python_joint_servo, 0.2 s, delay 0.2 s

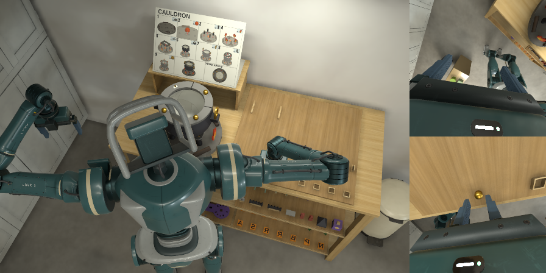R joints 71 100 -112 125 67 -55 55, 231 -422 58, 0 1 -100, -39 -92 -1, 35. L joints 136 83 -102 122 -66 115 -136, 299 363 403, 0 0 -100, 0 -100 0, 110. Torso joints 464. Base. Camera -483 -111 1469, 55 -3 -84, -10 -99 -4
right.servo_j([1.240, 1.740, -1.960, 2.184, 1.164, -0.961, 0.954])
right.gripper.move(0.035)
left.servo_j([2.372, 1.454, -1.778, 2.128, -1.156, 2.011, -2.382])
left.gripper.move(0.110)
torso.move(0.464)
base.move(0.000, 0.000, 0.000)

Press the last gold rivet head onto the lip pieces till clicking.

right.servo_j([1.224, 1.720, -1.976, 2.165, 1.144, -0.932, 0.971])
